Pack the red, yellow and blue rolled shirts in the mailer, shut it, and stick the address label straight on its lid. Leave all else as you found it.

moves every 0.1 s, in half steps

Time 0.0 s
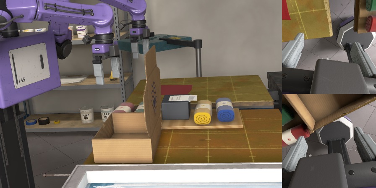C515 R465573574500600500454500411094e390505538 L494572684500600500453500412094e422487652

hold
R500496500 L500496500
R500486500e500486500 L500486500e500486500
R500476500e500476500 L500476500e500476500
R500476500e500474500 L500476500e500474500
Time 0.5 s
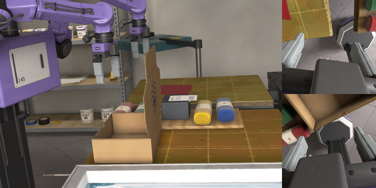C515 R465571574500600500454500411094e390504538 L494571684500600500453500412094e422486652

hold
hold
R500498500 L500498500
hold
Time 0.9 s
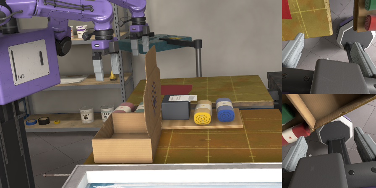C515 R465569574500600500454500411094e390502538 L494569684500600500453500412094e422484652

hold
R482498486 L517504493500508500500
R461500472 L535512486500518500500
R438500451 L558520479500530500500
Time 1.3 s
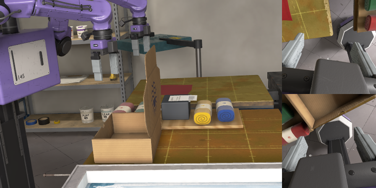C515 R464569573500600500454500411094e388501536 L495569684500600500452500412094e424484652

R422500438 L573524473500540500500
R411500432 L581528470500544500500
R405500428 L585530469499546498500e570528515
R403500428 L586530468499546498500e570534513
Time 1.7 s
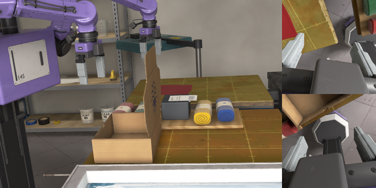C515 R451569563501600500453500411094e376499526 L507573679499600500433500426094e433487656

R403500428 L588530468499546498500
R405500428 L588530468499546498500
R408500431 L585528469499544498500
R420500439e411510466 L573526473499538498500
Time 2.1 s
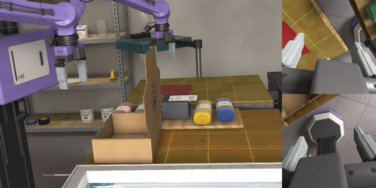C515 R439569553501600500454500411094e361500517 L519577675499600500419499441094e444493658

R436500452 L561520480499532498500
R458500469 L540514487
hold
hold
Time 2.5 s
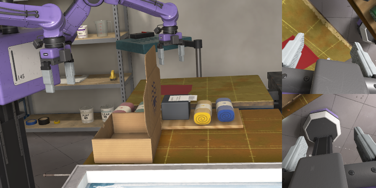C515 R429569545501600500454500411094e352502514 L528580672500600500411499455094e450498660

hold
hold
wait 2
R507500495499500496500
R517500489496500491500
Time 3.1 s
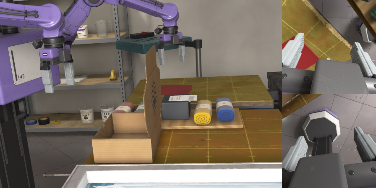C515 R429569545501600499454500411094e352501514 L528581672500600500410500456094e450498660

R531500481495500481500
R547498471491500471500
R563494463487500460500
R579486456485500450500
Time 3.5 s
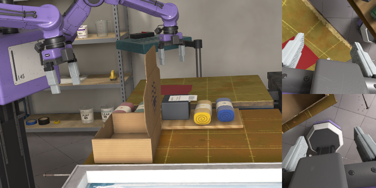C515 R436569541516599495454503411094e351503513 L528581672500600500410500456094e450498660

R596476449483500440500
R611462448484498431500
R620446449483496423500
R624430456484492416500
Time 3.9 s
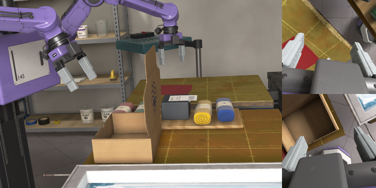C515 R453564533549586487457511410094e348506510 L528581672500600500410500456094e450498660

R622412467487486411500
R616398484490476407500e480530478
R601386506491466407500e479532478
R581384531495456410500e479532480
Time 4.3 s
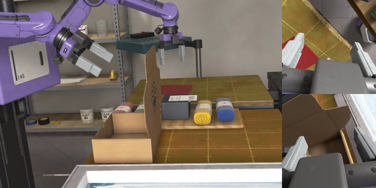C515 R469551530580559490472521406094e346510507 L528580672500600500410500456094e450498660

R552388557496444418500e477536479
R525400580495434427500e479538478
R496422600494424440500e479540478
R469452613493416454500e484538481
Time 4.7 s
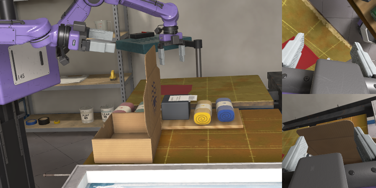C515 R475535540596522517511523403094e343515504 L528581672500600500410500456094e450498660

R449486621490410474500e492534484
R435522620486408492500e504526488
R426560606479412517500e513520490
R419598583470420538500e521514494
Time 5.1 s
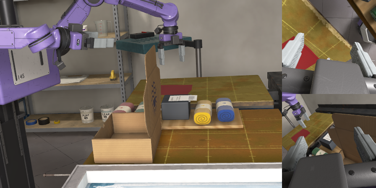C515 R467535558580515557556515418094e343519502 L528581672500600500410500456094e450498660

R415626553460432552500e526512496
R413646515451444562500e529510497
R416654477443460568500e529508497
R422652443437474570500e527506498
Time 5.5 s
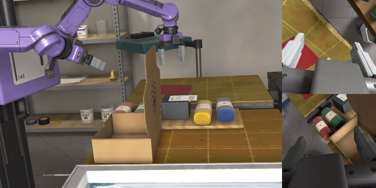C515 R453557563546553571576518437094e346521501 L528581672500600500410500456094e450498660

R430642414432488567500e527508498
R438626391430498562500e525508499
R448606379429506556500e523506499
R457584373430514547500e522506500
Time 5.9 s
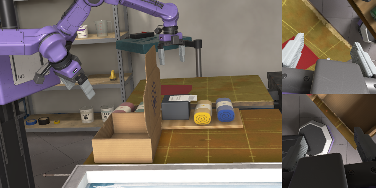C515 R444576547523586547571518432094e350522501 L528581672500600500410500456094e450498660

R464564376434518539500e522506500
R473546386441518532500e517504500
R478532401449518524500e515504500
R485520418460514518500e511502500
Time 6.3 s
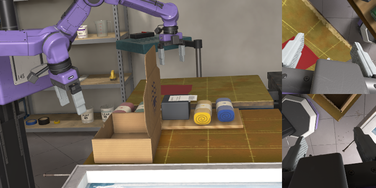C515 R439584530511598517562507422094e352523501 L528581672500600500410500456094e450498660

R489512438468512512500e509502501
R494506462480508508500
R496502480
hold
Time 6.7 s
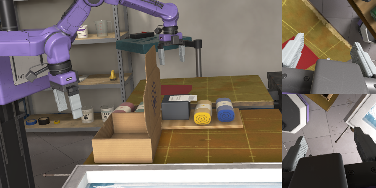C515 R438585524507600506559501419094e353524501 L528581672500600500410500456094e450498660

hold
hold
hold
B506500494
B520500480
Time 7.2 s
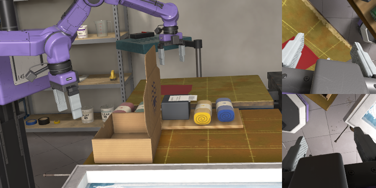C515 R438585524507600505559500419094e353523501 L528581672500600500410500456094e451498660

R501502497 L503500497 B536499463
R505506491500500500500 L509504490503502501500 B548498451
B550498449
B544498456
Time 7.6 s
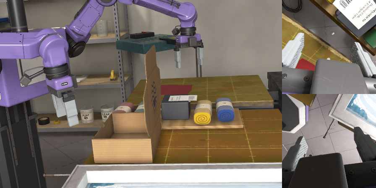C515 R439585508507600504550500413094e352523494 L545581646500600500406500466094e468498640

B530499470
R493492509
L492494514
hold
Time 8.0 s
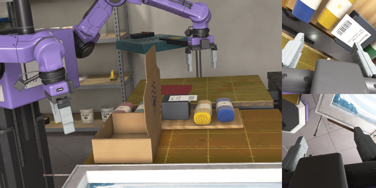C515 R440585496508600504543500410094e351523490 L555581626500600501404500473094e475498630

hold
hold
hold
hold
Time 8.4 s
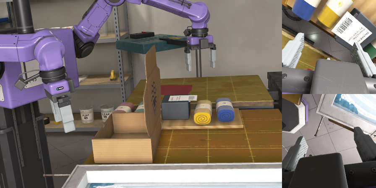C515 R440585498508600504544500410094e351523490 L554581628500600500404500473094e475498630

hold
hold
hold
hold
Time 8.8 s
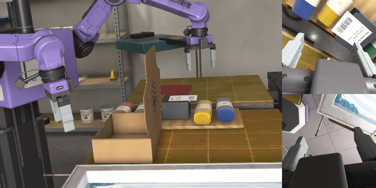C515 R439585498508600504544500410094e351523490 L554580628500600500404500473094e475498630

L517524489500510500484
L537550479500520500500
L560580466500534500500
L576600457500540500500
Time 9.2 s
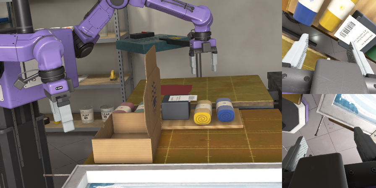C515 R439585498508600504544500410094e351523490 L557584627500600500402500478078e479503630

L582612453500546500500
L582612453499546498500
L574600458499542498500
L562582465497534499500
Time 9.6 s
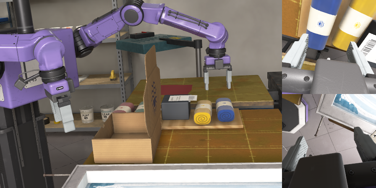C515 R440585498508600504544500410094e351523490 L570602619499600501400499504078e492521631

L541554478499522498500
hold
L509510494
L501502497499502498500
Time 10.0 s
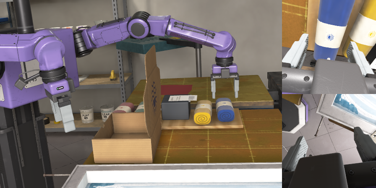C515 R440585498508600504544500410094e351523490 L575609616499600501401499513078e496532632

hold
hold
L501522497
L501544497
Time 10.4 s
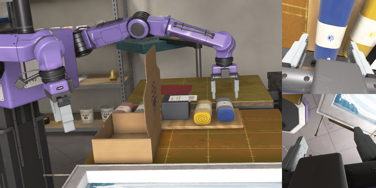C515 R439585498508600504544500410094e351523490 L575610616500600500401500514078e496532632

L499564498
L499570498
L500566500
L500556500
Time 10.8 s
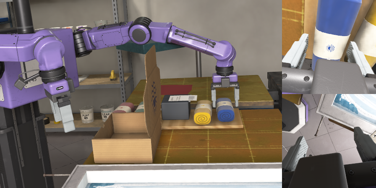C515 R440585498508600504544500410094e351523490 L575619616500600500401500514078e497538631

L500538500
hold
L500508500
hold
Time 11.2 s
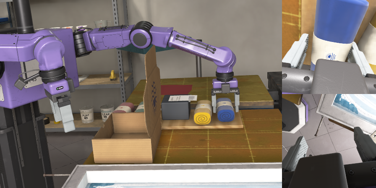C515 R439585498508600504544500410094e351523490 L575624616500600500401500514078e498542632

hold
L498500501500500500479
hold
hold
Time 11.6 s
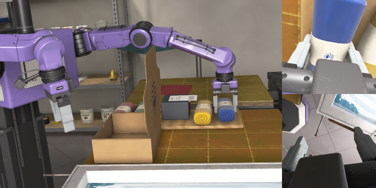C515 R439585498508600504544500410094e351523490 L575624616500600500401500514065e498542632

hold
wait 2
Le506498515
Le510496526
Le514496535
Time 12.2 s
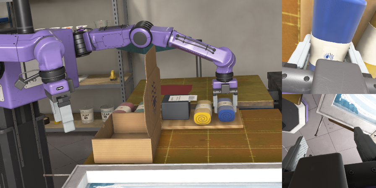C515 R439585498508600504544500410094e351524490 L575624616500600501401500514065e498541633

Le513496538
Le513500538
Le512504536
Le511506539
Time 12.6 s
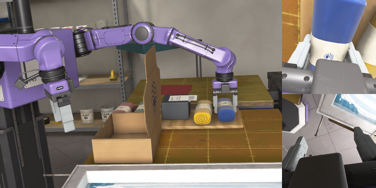C515 R439585498508600504544500410094e351524490 L575624616500600501401500514065e500541639

Le510510537
Le510512537
Le509516535
Le508518531
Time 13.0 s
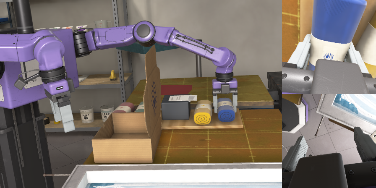C515 R439585498508600504544500410094e351523490 L575624616500600501401500514065e501543644

Le508522531
Le507524529
Le506526528
hold
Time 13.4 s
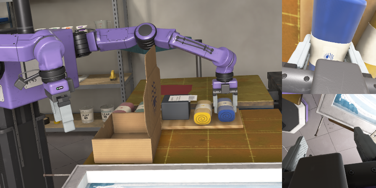C515 R439585498508600504544500410094e351524490 L575624616500600501401500514065e502546649

Re499506498 Le502528523
L500478500
L498448501
L490410502498498501500
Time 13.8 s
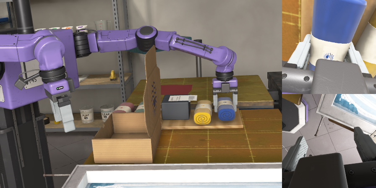C515 R440585498508600504544500410094e351524490 L575622616500600501401500514065e502548652

L472382500498494501500e499438558
L451368500498490501500
L430368502498486501500
L413374504497484503500
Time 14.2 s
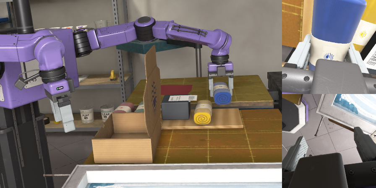C515 R440585498508600504544500410094e351524490 L570604616501600500400501510065e501537663

L399382505495480504500
L389390507496478506500
L383398507496476506500
L376404508496472506500e463474586
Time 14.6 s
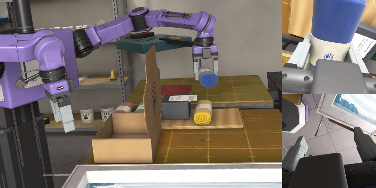C515 R440585498508600504544500410094e351524490 L557589616500600497400500500065e496528678

L373410509496470506500
L367414507496468506500
L365420506497466508500
L361426503497464508500e467500558
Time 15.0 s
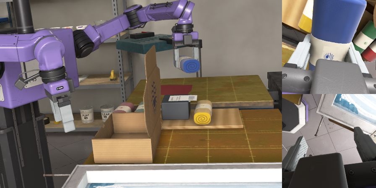C515 R440585498508600504544500410094e351524490 L538575617499600494401498485065e490526690

L360432499497462508500
L357440492498462507500
L355448486500460506500
L352462474501460508500e484482513
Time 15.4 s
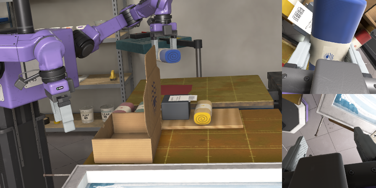C515 R440585498508600504544500410094e351524490 L515563616498600492407495463065e485526697

L352474463503458507500e491476499
L359492446503456507500e499464477
L365508430504456505500e502446456
L380526414504456505500e506432433
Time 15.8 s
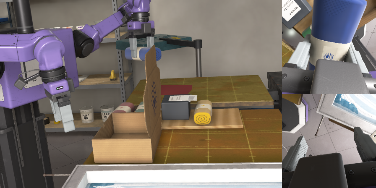C515 R439585498508600504544500410094e351524490 L494560609498600492418494443065e484521695

L396542399504456505500e508424411
L414556390503456503500e510424389
L430568381505456502500e509430370
L446574377505456502500e501434356
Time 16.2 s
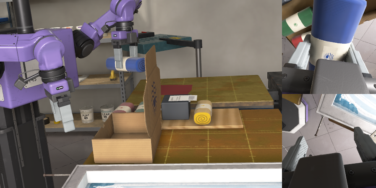C515 R439585498508600504544500410094e351524490 L480567593498600495433495426065e485509680

L457580375505456502500e497448344
L470584374504456500500e494464341
L478586373504456500500e491484340
L487588374504456499500e489502341
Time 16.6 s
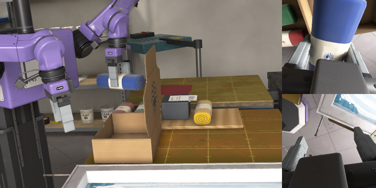C515 R439585498508600504544500410094e351524490 L475579574499600498452498412065e485502656

L494590376502458499500
L501592375502460499500
L506594377502462499500
L508586389500466500500
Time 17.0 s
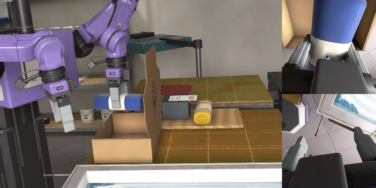C515 R439585498508600504544500410094e351524490 L474591558499600500469500405065e483506633

L510576406499472498500e482554400
L509554434497480499500
hold
hold
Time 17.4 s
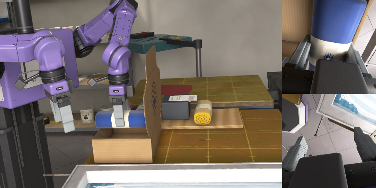C515 R439585498508600504544500410094e351524490 L476603543500600500484500401065e481512620

L500504496500498500500
hold
hold
L506522500
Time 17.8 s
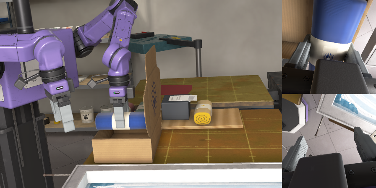C515 R439585498508600504544500410094e351524490 L476603543500600500484500401065e481513619

L511544500501500502500
L513574499
L511590500e513548478
L504594500e512552476
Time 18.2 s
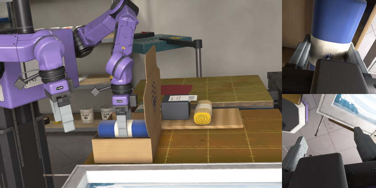C515 R439585498508600504544500410094e351524490 L478612543499600500484500401065e482518617

L503586501
L500570500
L500554500
L500534500
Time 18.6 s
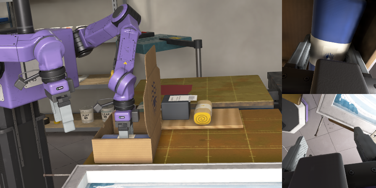C515 R439585498508600504544500410094e351524490 L478624543499600500484500401065e483524613

hold
hold
hold
hold
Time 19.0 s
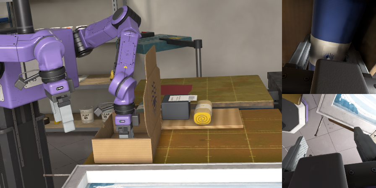C515 R439585498508600504544500410094e351524490 L478626543499600500484500401065e483525613

L500500500500500500510
L500500500500500500506
hold
hold
L498484501
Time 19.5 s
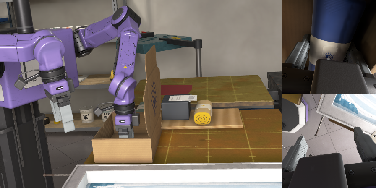C515 R439585498508600504544500410094e351524490 L478626543499600500484500401071e483525613

L498454501
L500424517500504500500e505454535
L505408545500514500500e514440563
L507410579500526500500e525436591
